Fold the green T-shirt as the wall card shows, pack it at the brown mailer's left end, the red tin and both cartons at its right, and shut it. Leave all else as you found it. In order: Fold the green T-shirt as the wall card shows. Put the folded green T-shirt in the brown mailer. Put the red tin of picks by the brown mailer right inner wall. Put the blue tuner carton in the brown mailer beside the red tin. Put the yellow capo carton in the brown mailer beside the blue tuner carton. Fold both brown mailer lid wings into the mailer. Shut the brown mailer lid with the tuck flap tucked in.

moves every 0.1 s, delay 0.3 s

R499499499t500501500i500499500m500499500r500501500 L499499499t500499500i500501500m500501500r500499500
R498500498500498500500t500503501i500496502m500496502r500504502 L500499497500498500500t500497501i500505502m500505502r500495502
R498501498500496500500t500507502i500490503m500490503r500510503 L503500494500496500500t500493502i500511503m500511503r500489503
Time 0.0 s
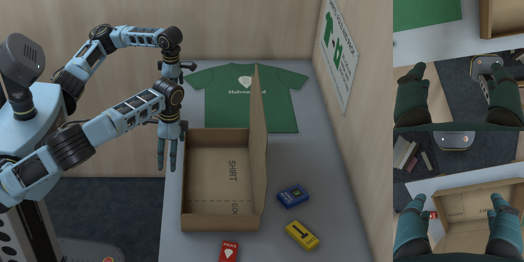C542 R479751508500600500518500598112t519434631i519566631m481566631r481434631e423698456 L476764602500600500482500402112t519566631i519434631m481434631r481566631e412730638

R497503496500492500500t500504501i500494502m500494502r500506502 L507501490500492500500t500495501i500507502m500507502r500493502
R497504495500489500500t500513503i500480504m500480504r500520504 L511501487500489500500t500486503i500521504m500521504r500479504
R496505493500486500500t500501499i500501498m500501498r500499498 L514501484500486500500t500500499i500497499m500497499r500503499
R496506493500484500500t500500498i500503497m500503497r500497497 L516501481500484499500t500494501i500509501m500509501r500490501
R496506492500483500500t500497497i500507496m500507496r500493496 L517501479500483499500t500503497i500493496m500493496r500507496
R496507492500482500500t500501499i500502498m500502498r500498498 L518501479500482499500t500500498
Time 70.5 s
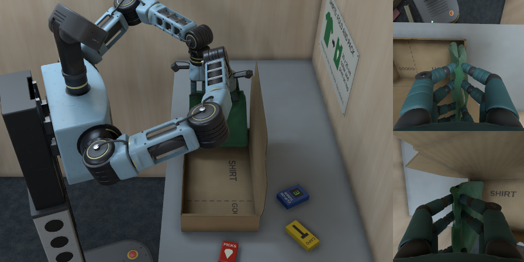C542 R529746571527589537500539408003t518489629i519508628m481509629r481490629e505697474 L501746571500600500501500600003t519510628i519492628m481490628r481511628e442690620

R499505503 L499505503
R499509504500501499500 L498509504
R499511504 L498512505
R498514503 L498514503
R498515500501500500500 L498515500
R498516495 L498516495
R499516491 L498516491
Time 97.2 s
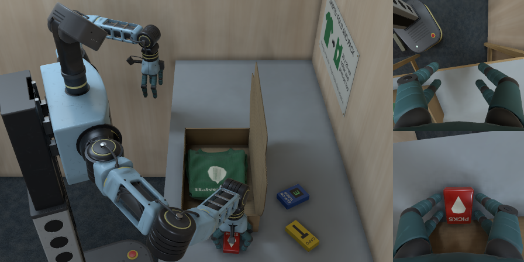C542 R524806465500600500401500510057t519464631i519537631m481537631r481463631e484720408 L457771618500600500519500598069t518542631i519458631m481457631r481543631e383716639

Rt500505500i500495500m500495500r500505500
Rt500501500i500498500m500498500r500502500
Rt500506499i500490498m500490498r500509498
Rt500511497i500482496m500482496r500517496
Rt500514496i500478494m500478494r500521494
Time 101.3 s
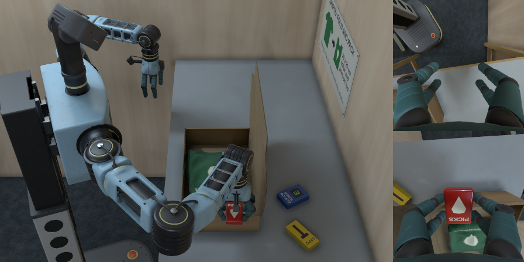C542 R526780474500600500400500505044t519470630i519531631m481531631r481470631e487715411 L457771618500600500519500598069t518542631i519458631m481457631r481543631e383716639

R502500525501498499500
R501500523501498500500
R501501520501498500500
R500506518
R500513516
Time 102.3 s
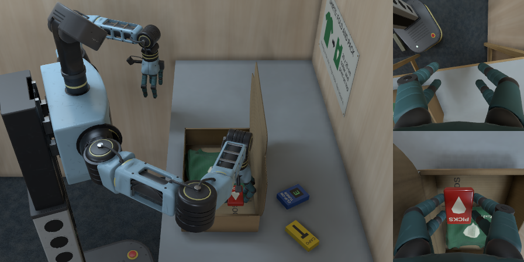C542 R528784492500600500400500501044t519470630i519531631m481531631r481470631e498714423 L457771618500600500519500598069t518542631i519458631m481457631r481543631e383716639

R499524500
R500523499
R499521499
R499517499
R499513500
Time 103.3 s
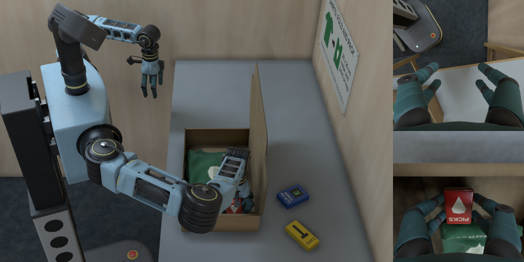C542 R528802494500600500400500501044t519470630i519531631m481531631r481470631e500721427 L457771618500600500519500598069t518542631i519458631m481457631r481543631e383716639

hold
R500500500
R500502500
R499504500
R499505499
R499505499
R499505499
R499505499t500512498
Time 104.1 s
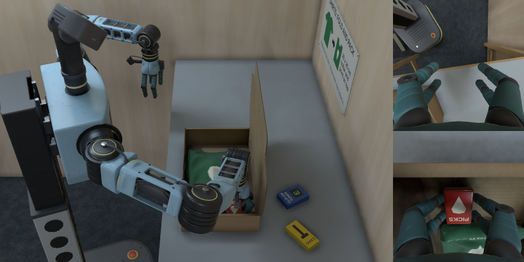C542 R528803494500600500400500501044t519470630i519531631m481531631r481470631e500721427 L457771618500600500519500598069t518542631i519458631m481457631r481543631e383716639

R499505499
R499505499
R499499499
hold
hold
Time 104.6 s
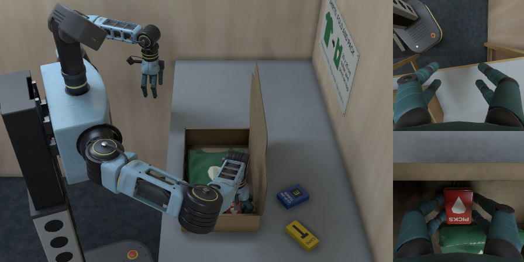C542 R528805494500600500400500501045t519470631i519531631m481531631r481470631e500722428 L457771618500600500519500598069t518542631i519458631m481457631r481543631e383716639

R500500500
hold
hold
Rt500512498i500481495m500481495r500519495
R500499500t500506499i500491498m500491498r500509498
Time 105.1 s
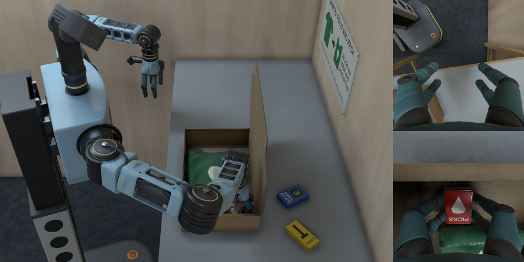C542 R528805494500600500400500501044t519470631i519531631m481530631r481470631e500722427 L457771618500600500519500598069t518542631i519458631m481457631r481543631e383716639

Rt500499500i500501500m500501500r500499500
Rt500497500i500502500m500502500r500498500
R499499499t500496500i500504500m500504500r500496500
Rt500496500r500496500
Ri500503500m500503500
hold
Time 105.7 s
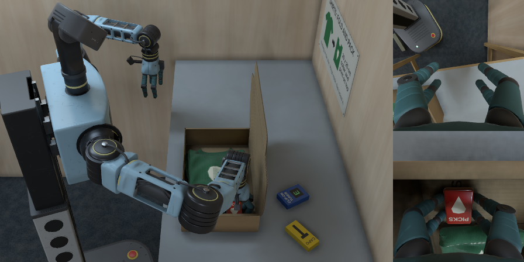C542 R528805494500600500400500501049t519468631i519533631m481533631r481468631e500722428 L457771618500600500519500598069t518542631i519458631m481457631r481543631e383716639

R499499499499500500500
hold
hold
hold
R499499500 L499498499
R499495500e500495501 L499494499e501495500
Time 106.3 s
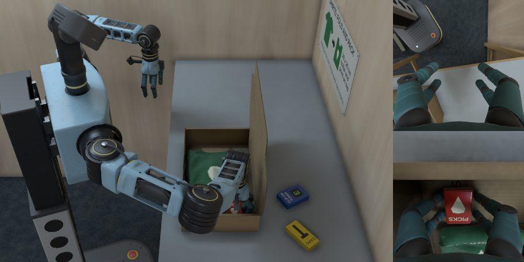C542 R528805494500600500400500501055t519465631i519536631m481536631r481465631e500722428 L457771618500600500519500598069t518542631i519458631m481457631r481543631e383716639

R500489500e500489500 L499489499e501489500
R500482499e500482500 L499482499e501481500
R499476499e500477500 L499476499e501476500
R499470499e500473499 L499470500e501473500
R499466499e500471499 L499466500e501472500
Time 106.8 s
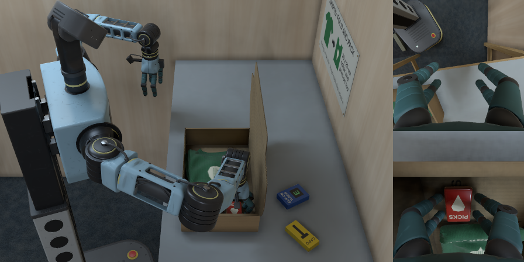C542 R528802494500600500400500501055t519465631i519536631m481536631r481465631e500719428 L457768618500600500519500598069t518542631i519458631m481457631r481543631e383713639

R499468500e500471499 L500468500e502472500
R499471500e500472500 L500471499e502472500
R499473500e500473501 L499473499e502472500
R500473499e500472500 L499472499e501472500
R499472499e500472500 L499472499e501472500
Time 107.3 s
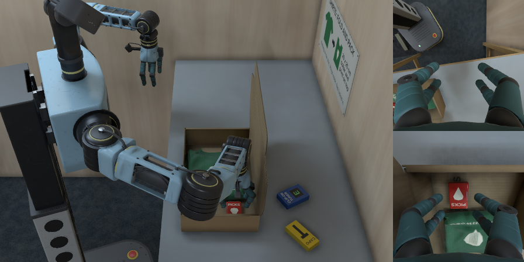C542 R528789494500600500400500501055t519465631i519536631m481536631r481465631e500708427 L457755618500600500519500598069t518542631i519458631m481457631r481543631e383702639

R499472499e500472500 L499471499e501472500
R499471499e500472500 L499471499e501472500
R500471499e500472500 L499471499e501472500
R499472499e500472500 L499472499e501472500
R499473500e500473501 L499473499e501472500
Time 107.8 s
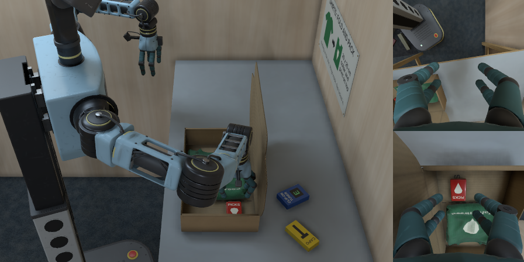C542 R528779494500600500400500501055t519465631i519536631m481536631r481465631e500698427 L457745618500600500519500598069t518542631i519458631m481457631r481543631e383692639

R499472500e500473501 L499472499e501472500
R499472500e500473501 L499472500e501472500
R499473499e500472501 L499473500e501472500
R499473499e500472500 L499473500e501472500
R499473499e500472501 L499473499e502472500
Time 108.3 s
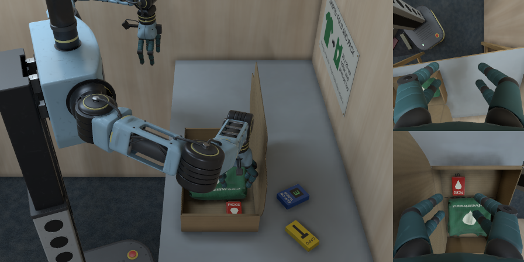C542 R528767494500600500400500501055t519465631i519536631m481536631r481465631e500687427 L457733617500600500519500598069t518542631i519458631m481457631r481543631e383681639

R500475499e501473501 L499474499e502472500
R499479499e501476502 L499479499e502474500
R499486499e501483502 L499486499e502481500
hold
hold
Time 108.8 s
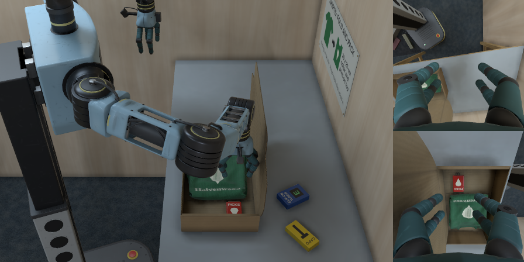C542 R528756494500600500400500501055t519465631i519536631m481536631r481465631e500675427 L457722618500600500519500598069t518542631i519458631m481457631r481543631e383669639

hold
R498499492500498499500
R497500483501495499500t500499500i500501500m500501500r500499500
R495502472501492500500
R493503464500490500500t500498500m500502500r500498500
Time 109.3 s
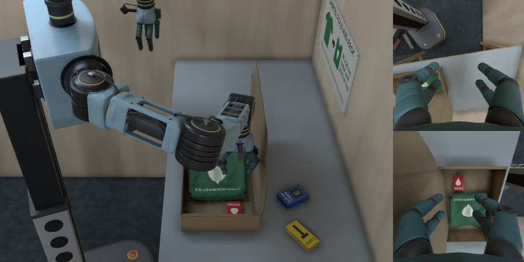C542 R528753494500600500400500501055t519465631i519536631m481536631r481465631e500671428 L457720618499600500519500598069t518542631i519458631m481457631r481543631e383664639

R491506456500488500500i500501500
R490507452500487500500i500502500
R490509450500486500500
R489510450500486500500t500499500m500501500r500498500
R489512450500485500500
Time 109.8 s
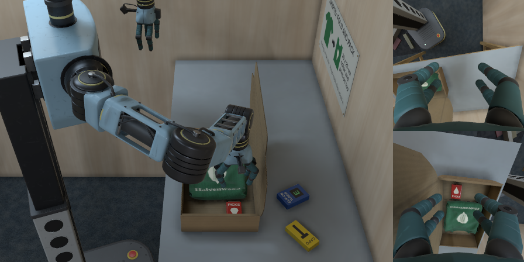C542 R525755479501600500401501486058t519463631i519537631m481537631r481463631e492670416 L457720618500600500519500598069t518542631i519458631m481457631r481543631e383664639

R488513451500485500500t500498500i500502500m500502500
R489514451499485500500
R488516452499485500500t500498500m500502500r500498500
R488518453499484500500
R488520454500484500500t500498500i500502500m500502500r500498500
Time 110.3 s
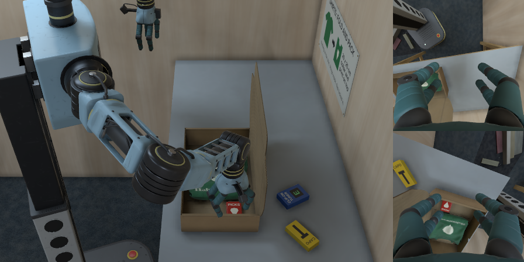C542 R521760460501600501406501467061t519462631i519538631m481538631r481462631e481670406 L457720618500600500519500598069t518542631i519458631m481457631r481543631e383664639

R488521457500485500500
R489520461500487500500
R490517468500489500500
R492514475499491500500
R495508485
